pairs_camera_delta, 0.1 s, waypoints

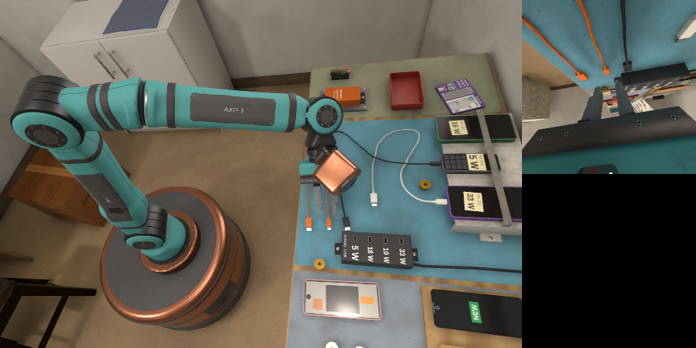R 161 84 735, 13 96 23, 97 -8 -22, 24. Camera 1568, -24 -50 -84

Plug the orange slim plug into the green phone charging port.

position x=+6 y=+21 z=+19
